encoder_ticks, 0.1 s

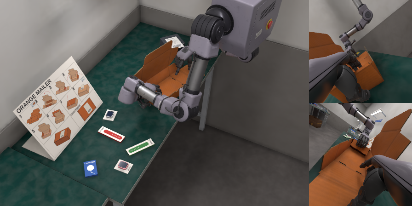R joints -6 -3 99 49 -87 -79, 349 -87 810, -2 27 -96, 18 95 27, 71, tips 16 -12 123, 26 105 125, 5 43 74, -11 40 66, -27 37 60. L joints -8 22 97 82 -89 -90, 314 210 827, -2 -39 -92, 3 92 -39, 62, tips 15 -9 124, 24 -86 125, 5 -86 125, -14 -85 122, -36 -86 110. Torso joints 551. Base. Camera -524 1213 2112, 45 -54 -71, -77 -64 0
1983,2009,3178,2603,1054,1154,71,16,-12,123,26,105,125,5,43,74,-11,40,66,-27,37,60,1958,2301,3156,2980,1037,1019,62,15,-9,124,24,-86,125,5,-86,125,-14,-85,122,-36,-86,110,551,0,0,2048

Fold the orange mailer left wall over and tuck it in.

1987,2026,3147,2649,1069,1127,72,9,-13,121,26,105,124,5,43,74,-12,40,67,-27,37,60,1978,2286,3152,2928,1014,998,52,16,-17,124,24,-83,126,5,-84,125,-14,-82,122,-35,-82,110,550,0,0,2048
